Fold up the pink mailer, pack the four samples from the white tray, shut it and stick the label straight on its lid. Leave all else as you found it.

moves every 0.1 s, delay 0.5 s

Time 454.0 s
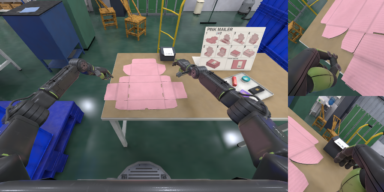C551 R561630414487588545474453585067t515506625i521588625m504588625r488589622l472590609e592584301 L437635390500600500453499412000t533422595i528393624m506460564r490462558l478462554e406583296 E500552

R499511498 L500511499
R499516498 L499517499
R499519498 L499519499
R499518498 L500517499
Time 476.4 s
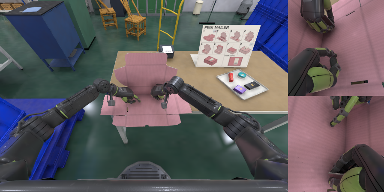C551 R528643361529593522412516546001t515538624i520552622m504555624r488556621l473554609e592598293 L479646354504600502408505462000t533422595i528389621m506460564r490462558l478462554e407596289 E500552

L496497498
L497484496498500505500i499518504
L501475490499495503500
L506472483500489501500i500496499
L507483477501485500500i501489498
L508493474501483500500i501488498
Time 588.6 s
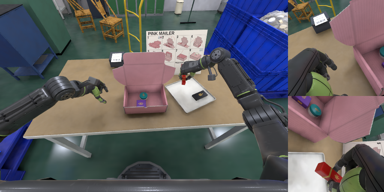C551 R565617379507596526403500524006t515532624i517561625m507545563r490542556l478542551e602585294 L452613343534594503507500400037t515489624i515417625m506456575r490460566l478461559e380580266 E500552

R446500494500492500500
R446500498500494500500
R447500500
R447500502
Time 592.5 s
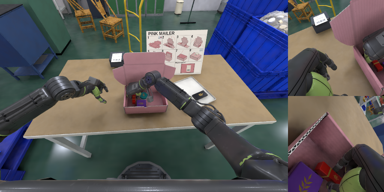C551 R487642362499597526400500494014t516527624i515566625m507545563r490543556l478542551e564599301 L453613343534594503507500400037t515489624i515417625m506456575r490460566l478461559e381580266 E500552

hold
Rm500501501r500500502
R501495499r500499501l501500501
R501489499m500501502r500499501l501500501
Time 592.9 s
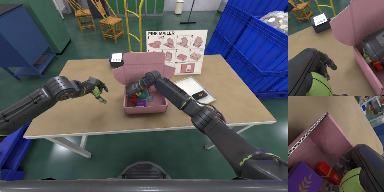C551 R487642362499597526400500494015t516526624i515567625m507543569r490542560l478540554e564599301 L453613343534594503507500400037t515489624i515417625m506456575r490460566l478461559e381580266 E500552

R501484499r500500502l500500502
R501483499m499500502r500500502l500500502
R501475499m499500502r500500502
R501460499t499500500
R508454499r500499501l501499501
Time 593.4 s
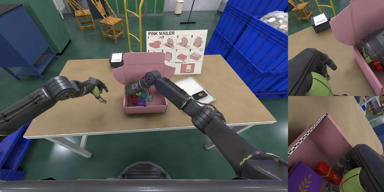C551 R488641362499597526400500494015t516526624i515568625m507543571r490542562l478540557e564599301 L453613343534594503507500400037t515489624i515417625m506456575r490460566l478461559e381580266 E500552

R521459497m500500501r500499501e519484508
R536472496
R547487495
R552496494
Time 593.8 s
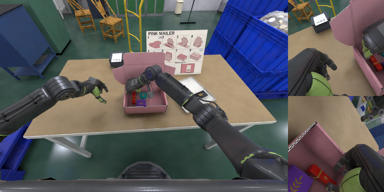C551 R487631362499597526400500494015t516525624i515569625m506543573r490541565l478540559e565596302 L453613343534594503507500400037t515489624i515417625m506456575r490460566l478461559e381580266 E500552

R553498494
R552499494
R553498495
R552498495500501500500t500499500i500501500
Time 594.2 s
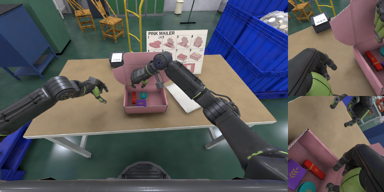C551 R498616361499597526400500495016t515525624i515569625m506543574r490541566l479539560e573590305 L453613343534594503507500400037t515489624i515417625m506456575r490460566l478461559e381580266 E500552

R553499497500505500500
R550500499499509500500t500497500i500502500
R546499502499514500500i500502500
R540500504500517500500t500496500i500504500
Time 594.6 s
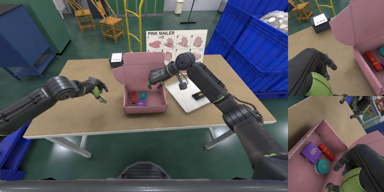C551 R524615359498597526400500494016t515525624i515569625m506543574r490540566l479539560e594591296 L452613343534594503507500400037t515489624i515417625m506456575r490460566l478461559e381580266 E500552

R534501505500519499500i500503500
R530501506500519499500t500495500i500504500
R528500506500518500500
R528500506500518500500t501495500i500504500
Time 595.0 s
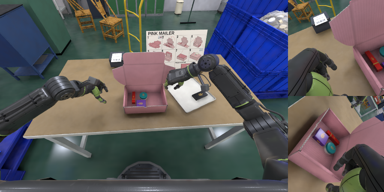C551 R543615358501597526400500504018t515524624i515571625m506543574r490540566l479539560e604590289 L452613343534594503507500400037t515489624i515417625m506456575r490460566l478461559e380580266 E500552

R528501506500519500500
R528501506500519500500t500496500i500504500
R528500506500518499500t500497500
R528500506500518499500t500496500i500504500
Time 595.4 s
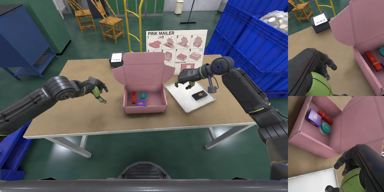C551 R560616361509597524406500535026t514518624i515575625m506543574r490540566l479539560e613588280 L452613343534594503507500400037t515489624i515417625m506456575r490460566l478461559e380580266 E500552

R528501506500519500500i500503500
R528501506500519500500t500496500i500504500
R528500506500518500500i500503500
R527504506500517499500t500496500i500504500
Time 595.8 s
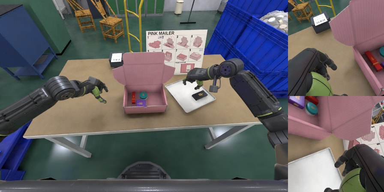C551 R571616364514597521418500557032t515515624i515579625m506543574r490540566l479539560e616588277 L452613343534594503507500400037t515489624i515417625m506456575r490460566l478461559e380580266 E500552

R525511506500517499500t500497500
R518517504500513500500
R508520501
R502516499
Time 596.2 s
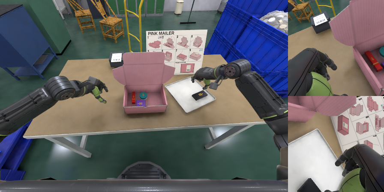C551 R584617367520597516438500578038t515510624i515583625m506543574r490540566l479539560e618587274 L452613343534594503507500400037t515489624i515417625m506456575r490460566l478461559e380580266 E500552

hold
R499500499
hold
hold
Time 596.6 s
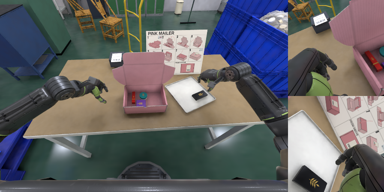C551 R593623369522597511455500589043t515507624i515586625m506543574r490540566l479539560e618588273 L452613343534594503507500400037t515489624i515417625m506456575r490460566l478461559e380580266 E500552

R500499499
hold
hold
hold
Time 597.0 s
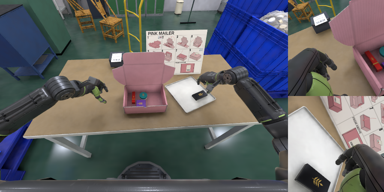C551 R593626369523597511455500589043t515507624i515586625m506543574r490540566l479539560e618589272 L452613343534594503507500400037t515489624i515417625m506456575r490460566l478461559e380580266 E500552

R507504501
R514510503
R515516503
R512521503501499500500t500502500i500499500
R506522501t500501500
R501521500t500501500
R499518499i500499500
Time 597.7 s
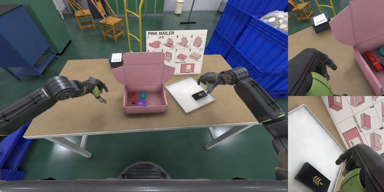C551 R597628370523597511455500589043t515507624i515586625m506543574r490540566l479539560e618589272 L452613343534594503507500400037t515489624i515417625m506456575r490460566l478461559e380580266 E500552

R499513499
R500507499
hold
hold
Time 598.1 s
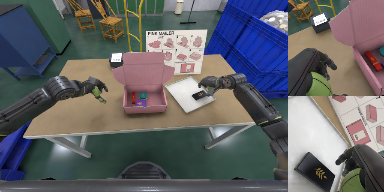C551 R600638371523597512454500589041t515508624i515586625m506543574r490540566l479539560e616592271 L452613343534594503507500400037t515489624i515417625m506456575r490460566l478461559e380580266 E500552

Rt500506500i500494500
Rt500512500i500488500
R500499499500500500500i500488500
Rt501510500i500495500
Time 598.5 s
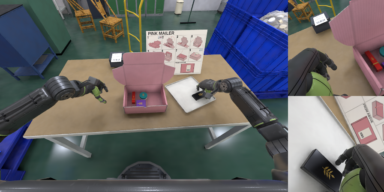C551 R600642371523597512454500589041t515508624i515585625m506543574r490540566l479539560e616593271 L452613343534594503507500400037t515489624i515417625m506456575r490460566l478461559e380580266 E500552

Rt501497500
Rt501503500i501493499m500500499
Rt501509498i501486497m500500497r500500497l500500498
Rt501516497i502482496l501500497
Rt501517497i501485497m500500497r500500497
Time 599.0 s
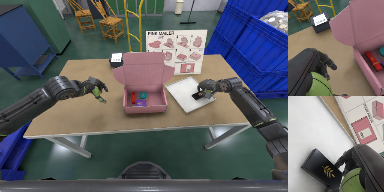C551 R600642371523597512454500589027t514517624i515575626m506543574r490540566l479539560e616593271 L452613343534594503507500400037t515489624i515417625m506456575r490460566l478461559e380580266 E500552

Rt502519497i502484497m500500497r500500497l501501497
Rm500500497
Rm500500497r500500497l500500498
Ri502483496m500500497r500500497l500500498
hold
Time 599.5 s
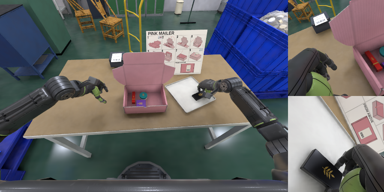C551 R600642371523597512454500589026t515517624i515572625m506543572r490540563l479539558e616593271 L452613343534594503507500400037t515489624i515417625m506456575r490460566l478461559e380580266 E500552

Rt501517497m500500497r500501497l500501498
hold
hold
R500488499m500501498r499501499l500501499
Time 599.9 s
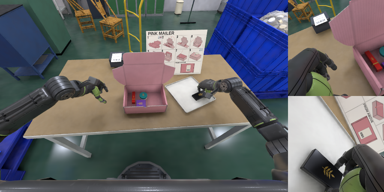C551 R600642371523597512454500589025t515518624i515572625m506543568r490540560l479540555e616593271 L452613343534594503507500400037t515489624i515417625m506456575r490460566l478461559e380580266 E500552

R500476499
R501464500t502516497i502485497m500501499r499501499
R499458499500499500500t501511498i501490498r500502499l500501499
R492457497500496500500t501508499i501493499
R485461495500492500500r500501500
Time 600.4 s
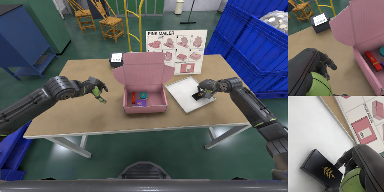C551 R600642371523597512454500589025t515518624i515572625m506543564r490541557l479540552e616593271 L452613343534594503507500400037t515489625i515417625m506456575r490460566l478461559e380580266 E500552

R477473493500487500500r500500501l500500501
R471486491500483500500m500500501
R468494490500482500500
R468496491500482500500
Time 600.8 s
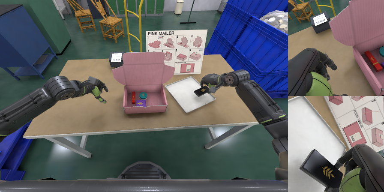C551 R600629371523597512454500589026t515518624i515572625m506545563r490542556l478541551e618589272 L452613343534594503507500400037t515489624i515417625m506456575r490460566l478461559e380580266 E500552

R468497491500481500500
R468498490500482501500
R468498490500482501500
R469497490500482500500
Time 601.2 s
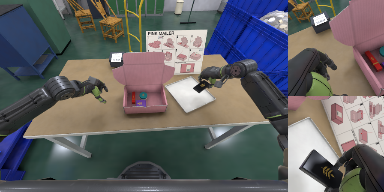C551 R588617368520597517436500577026t515517624i515573626m506545563r490543557l478542552e619586274 L452613343534594503507500400037t515489624i515417625m506456575r490460566l478461559e380580266 E500552

R468497491500481500500
R468497491500481500500
R469498491500482500500
R469497491500482500500
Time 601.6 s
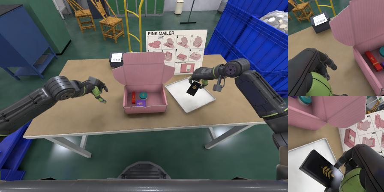C551 R574616364514597522417500556026t515517624i515573626m506545564r490543557l478542552e617587276 L452613343534594503507500400037t515489624i515417625m506456575r490460566l478461559e380580266 E500552

R465497490500482501500
R462498490500482501500
R457499491500485500500
R452499492500488500500
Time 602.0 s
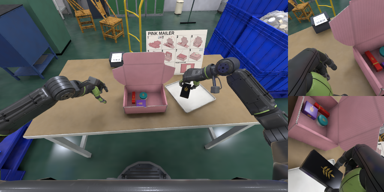C551 R562616361509597524406500534026t515517624i515573626m506545564r490543557l478542552e613588280 L452613343534594503507500400037t515489624i515417625m506456575r490460566l478461559e380580266 E500552

R449500493499492500500
R451503495
R460513496
R472523497
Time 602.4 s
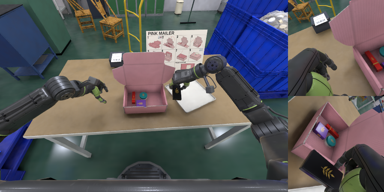C551 R546615357502597526400500507026t515517624i515573626m506545564r490543557l478542552e607590286 L452613343534594503507500400037t515489624i515417625m506456575r490460566l478461559e380580266 E500552

R487530498t501510498i501490498
R497534499t500508499i500492499m500500499r500500499
R501531499501500501500
R501527499
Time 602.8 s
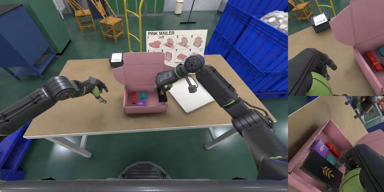C551 R524616355499597525400501494026t515517624i515573626m506545564r490543557l478542552e595592294 L452613343534594503507500400037t515489624i515417625m506456575r490460566l478461559e381580266 E500552

R501521499t501509499i501491498
R501517499t501508499i501492498m500500501
R501513499
R501509499
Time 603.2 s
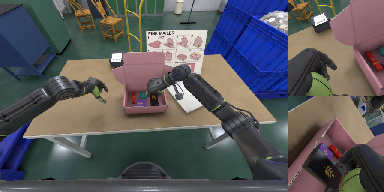C551 R517629354499597525400501494026t515517624i515573625m506545563r490543557l478542552e590597293 L452613343534594503507500400037t515489624i515417625m506456575r490460566l478461559e381580266 E500552

R501505499t500509499i501491499
Rt501511498i502490498
Rt501513498i502488498m500500499l501500499
Rt501511499i501489498
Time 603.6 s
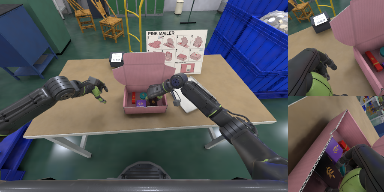C551 R517640354499597526400500494026t515517624i515573625m506545563r490543556l478542552e589602290 L452613343534594503507500400037t515489624i515417625m506456575r490460566l478461559e381580266 E500552

Rt501509499i501491499
Rt500503500i500497500l500500501
Rt500499500i500501500m500500501
Rt500497500i500503500
